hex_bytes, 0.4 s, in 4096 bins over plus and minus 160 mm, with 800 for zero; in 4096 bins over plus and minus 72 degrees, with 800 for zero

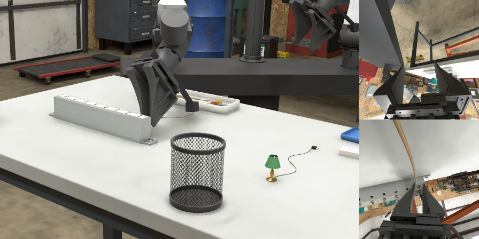R -48 359 1143, -37 54 -75, 76 -29 -58, 20. L 358 279 1645, -61 78 -11, 33 13 -93, 75. Camera 389, 1 30 96, 100 -3 0

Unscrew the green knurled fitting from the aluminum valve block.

88581F7EE76C8158BBBD5800800800800800800000
